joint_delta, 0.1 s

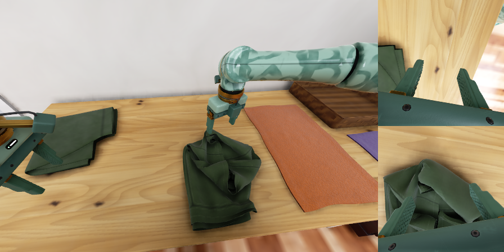R joints 119 35 -105 101 128 -96 72, 533 -155 893, 2 1 -100, 36 -93 0, 88. L joints 131 73 -100 137 146 -117 12, 370 289 952, 0 1 -100, -100 3 0, 55. Torso joints 202. Base. Head -6 46. Camera 209 -8 1236, 69 -7 -72, -10 -100 0

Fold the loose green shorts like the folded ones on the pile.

R490457486451503521568500 B500500500
